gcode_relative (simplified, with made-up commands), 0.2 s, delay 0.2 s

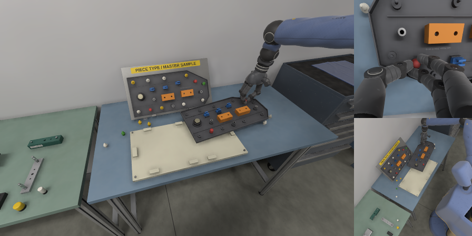R 853 -430 61, -3 11 -99, -23 97 11, 0, tips 0 -10 174, 15 18 178, -15 -1 174. Head -2 43. Camera 140 -9 594, 73 -2 -69, -3 -100 0

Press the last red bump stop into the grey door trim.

G91 G1 X0.2 Y-0.2 Z-5.5
M100 (index) 0.0 -1.0 0.0
